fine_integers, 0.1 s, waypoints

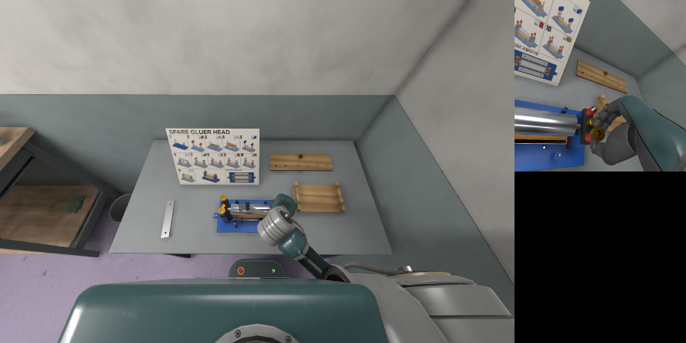R 315 -79 162, 0 1 -100, 90 -43 -1, 18, tips 15 31 124, 24 64 125, 6 63 124, -10 43 56, -22 42 51. Base. Head 0 60. Camera 116 -3 796, 51 0 -86, 0 -100 0
31477,-7895,16181,-26521,-16690,-11,1770,1461,3070,12390,2378,6383,12484,631,6298,12405,-991,4266,5609,-2171,4166,5119,0,0,0,-13,10403

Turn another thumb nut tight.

31504,-7916,16170,-29946,-9460,32,1966,1351,2926,12396,2402,6503,12484,631,6398,12405,-1003,4294,5595,-2136,4164,5114,7,9,0,-154,10362
